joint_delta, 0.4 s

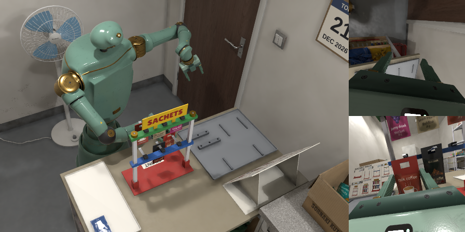R joints 60 0 -96 79 -2 -139 -30, 546 -6 146, 88 -33 33, -35 -94 -1, 66. L joints 102 83 -80 135 129 -139 70, 381 415 226, 21 37 -90, 45 78 43, 77. Torso joints 295. Base. Camera 1314 -998 1543, -43 57 -70, 76 65 7

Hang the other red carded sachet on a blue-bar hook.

R541519513530515522466497 B500500500
